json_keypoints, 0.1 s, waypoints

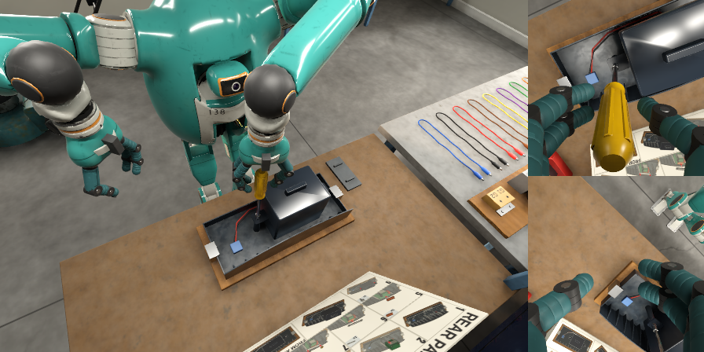R 337 -316 295, 0 0 -100, -70 72 0, 40, tips 0 -29 145, 12 28 147, -12 28 146. L 451 -65 267, 1 0 -100, 41 91 0, 39, tips 0 28 145, 12 -27 147, -12 -28 147. Base. Camera 704 -227 742, -46 31 -83, 47 88 6
{"right": {"points": [337.3, -315.5, 415.1, 357.9, -337.5, 295.1, 315.9, -294.2, 295.1], "thumb": [0.0, -29.4, 145.1], "index": [11.5, 28.1, 146.7], "middle": [-11.5, 28.0, 146.5]}, "left": {"points": [450.0, -65.0, 387.3, 463.5, -38.7, 267.3, 439.1, -92.2, 267.3], "thumb": [0.0, 28.4, 145.2], "index": [11.5, -27.2, 146.6], "middle": [-11.5, -27.7, 146.6]}, "base": [0.0, 0.0, 0.000]}

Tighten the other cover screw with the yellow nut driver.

{"right": {"points": [336.6, -315.2, 415.6, 357.9, -336.6, 295.6, 315.8, -293.5, 295.6], "thumb": [0.0, -29.5, 145.1], "index": [11.5, 27.6, 146.6], "middle": [-11.5, 28.4, 146.4]}, "left": {"points": [450.6, -64.9, 387.6, 463.3, -40.7, 267.6, 440.5, -90.0, 267.6], "thumb": [0.0, 24.4, 145.2], "index": [11.5, -23.2, 146.6], "middle": [-11.5, -23.7, 146.6]}, "base": [-0.1, 0.2, 0.000]}
